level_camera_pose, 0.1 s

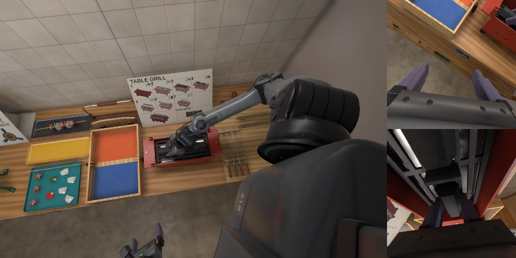R -125 842 210, -50 86 -8, 15 -1 -99, 38. L -180 751 -145, -24 84 49, 85 -6 52, 94. Base. Head -69 69. Camera 933, 0 93 36, 100 0 0
R469710303450586492515499401038 L455688214476584549585494552094 B500500500 E500500

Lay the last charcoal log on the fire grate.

R469710303450587492515499401052
